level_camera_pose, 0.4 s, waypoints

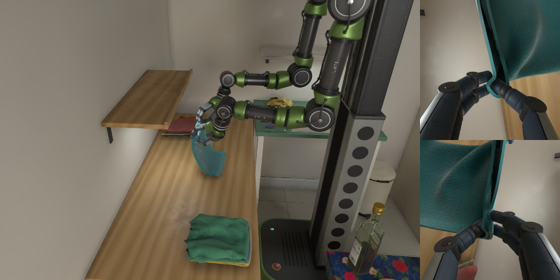R -52 677 1343, -73 53 -43, -46 -85 -26, 0, tips 0 -9 146, 12 8 147, -12 7 147. L -69 677 1177, -71 53 47, 44 85 -29, 0, tips 0 9 146, 12 -5 147, -12 -5 148. Base. Camera 891, 0 51 86, 100 1 0
R487669586427553457454415474000t500500500i500500500m500500500 L483669544429553547544585471000t500500500i500500500m500500500 B500500500

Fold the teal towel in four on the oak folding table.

R478678587425550456457413476000t500528484i500478489m500478489 L474678545428550548541587473000t500473485i500520489m500522488
